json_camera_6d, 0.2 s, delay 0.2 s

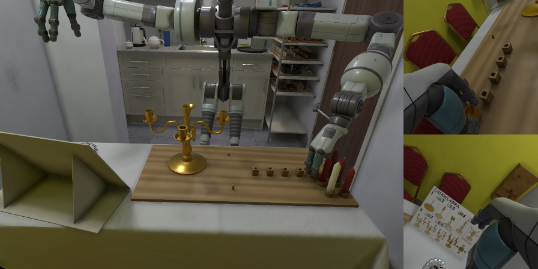R -470 -345 835, -1 89 46, -16 45 -88, 119, tips 21 -14 152, 30 130 154, 6 130 155. L 415 124 891, -1 89 46, 66 -34 67, 21, tips 22 -36 154, 34 -78 155, 9 -77 155. Base. Camera 565, 1 -89 -46
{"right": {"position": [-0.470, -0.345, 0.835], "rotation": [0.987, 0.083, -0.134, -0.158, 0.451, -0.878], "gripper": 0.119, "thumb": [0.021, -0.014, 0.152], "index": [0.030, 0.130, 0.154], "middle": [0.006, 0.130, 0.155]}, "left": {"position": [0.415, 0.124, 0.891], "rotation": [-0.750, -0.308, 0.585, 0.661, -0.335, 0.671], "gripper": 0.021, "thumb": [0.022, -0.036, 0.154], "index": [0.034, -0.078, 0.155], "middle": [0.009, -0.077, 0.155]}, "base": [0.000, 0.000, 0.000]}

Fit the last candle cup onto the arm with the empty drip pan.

{"right": {"position": [-0.470, -0.345, 0.835], "rotation": [0.987, 0.083, -0.134, -0.158, 0.451, -0.878], "gripper": 0.119, "thumb": [0.021, -0.014, 0.152], "index": [0.030, 0.130, 0.154], "middle": [0.006, 0.130, 0.155]}, "left": {"position": [0.415, 0.125, 0.891], "rotation": [-0.750, -0.308, 0.585, 0.661, -0.336, 0.671], "gripper": 0.003, "thumb": [0.024, -0.056, 0.148], "index": [0.032, -0.067, 0.152], "middle": [0.009, -0.069, 0.151]}, "base": [0.000, 0.000, 0.000]}
